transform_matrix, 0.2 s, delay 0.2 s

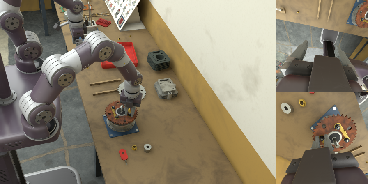R 460 -74 109, 0 0 -100, -87 50 0, 18. L 280 220 307, 1 0 -100, 0 -100 0, 94. Base. Camera 87 -997 1199, 29 66 -69, 94 -32 9
right matrix: -0.502 -0.865 -0.004 0.460 -0.865 0.502 -0.003 -0.074 0.004 0.002 -1.000 0.109; gripper: 0.018
left matrix: 1.000 -0.001 0.006 0.280 -0.001 -1.000 0.004 0.220 0.006 -0.004 -1.000 0.307; gripper: 0.094
base: 0.000 0.000 0.000

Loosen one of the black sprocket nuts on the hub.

right matrix: -0.502 -0.865 0.003 0.460 -0.865 0.502 0.003 -0.074 -0.004 -0.001 -1.000 0.108; gripper: 0.000
left matrix: 1.000 -0.001 0.006 0.280 -0.001 -1.000 0.003 0.220 0.006 -0.003 -1.000 0.307
